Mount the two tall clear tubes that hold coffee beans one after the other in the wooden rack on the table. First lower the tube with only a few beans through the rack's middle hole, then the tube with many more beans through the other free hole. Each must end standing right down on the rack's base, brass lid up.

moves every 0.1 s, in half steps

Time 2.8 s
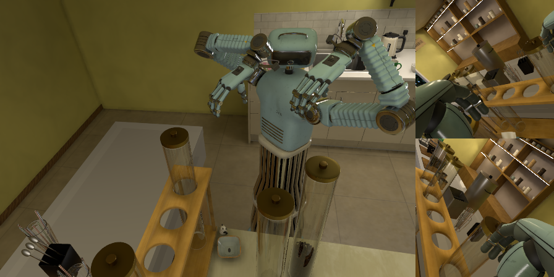C540 R507652477500600500415500448108t516523626i525655627m507655627r489656622l472656603e488621551 L569632444500600500585500553108t516477626i525345627m507345627r489344622l472344603e634646431

R499472502e492472493 L499472502e500470494
R500482500e494484492 L499482502e499480496
R500492500e496498492
hold
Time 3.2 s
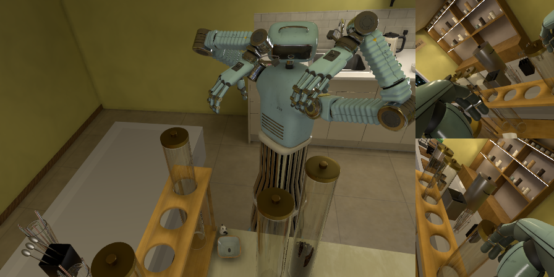C540 R507649477500600500415500448108t516523626i525655627m507655627r489656622l472656603e487617549 L569629444500600500585500553108t516477626i525345627m507345627r489344622l472344603e634641430

hold
hold
hold
Lt500501500i500498499m500499500
Lt500505499i500494497m500496498r500498499l500499499
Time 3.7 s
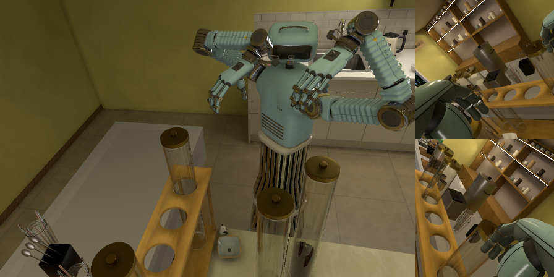C540 R507649477500600500415500448108t516523626i525655627m507655627r489656622l472656603e487617549 L569629444500600500585500553108t516478626i525344627m507344627r489344622l472344603e634641430

Lt500509496i500489493m500491494r500493496l500496497
Lt500511494i500488492m500488492r500488493l500493493
Lt500509494m500489493r500488492l500493492
Li500496497l500492491
